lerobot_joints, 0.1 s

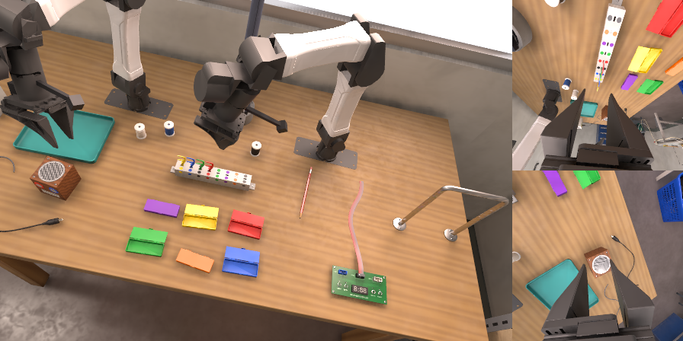R joints -20 -9 102 70 76 83, 359 -321 192, 35 12 -93, 92 -22 32, 40. L joints 56 5 87 69 78 -30, 238 14 176, 2 -38 -92, 100 4 0, 40. Camera 729 105 843, -54 0 -84, -21 97 14
{"right_j1.pos": -20.0, "right_j2.pos": -9.3, "right_j3.pos": 102.5, "right_j4.pos": 69.6, "right_j5.pos": 76.3, "right_j6.pos": 83.5, "right_grip.pos": 53, "left_j1.pos": 55.9, "left_j2.pos": 5.3, "left_j3.pos": 86.5, "left_j4.pos": 68.7, "left_j5.pos": 78.4, "left_j6.pos": -30.1, "left_grip.pos": 53}

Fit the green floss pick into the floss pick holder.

{"right_j1.pos": -20.0, "right_j2.pos": -9.3, "right_j3.pos": 102.5, "right_j4.pos": 69.6, "right_j5.pos": 76.3, "right_j6.pos": 83.5, "right_grip.pos": 53, "left_j1.pos": 55.8, "left_j2.pos": 5.3, "left_j3.pos": 86.4, "left_j4.pos": 69.3, "left_j5.pos": 78.4, "left_j6.pos": -30.2, "left_grip.pos": 53}
